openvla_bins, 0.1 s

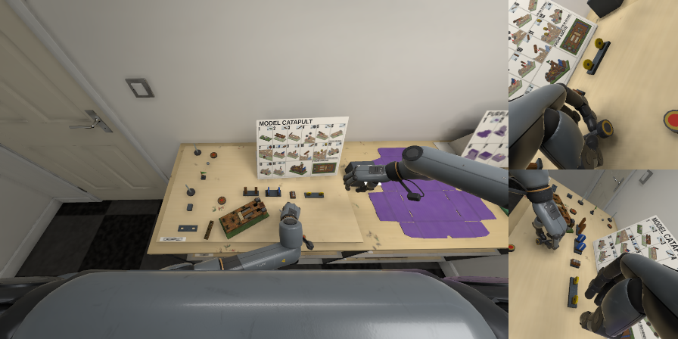R 390 73 664, 0 55 83, -91 -35 23, 19, tips 17 29 124, 25 64 125, 6 65 125, -13 40 67. L 148 215 760, -16 45 88, -46 76 -47, 0, tips 17 -35 107, 24 -53 109, 6 -44 66, -13 -42 59. Base. Head 0 56. Camera 774, 0 -56 -83

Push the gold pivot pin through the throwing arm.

128 128 128 128 128 128 49 128 128 128 128 128 128 128 128 128 128 128 128 128 129 130 129 128 126 0 128 128 128 128 128 128 128 128 128 128 128 128 128 128 128 128 128
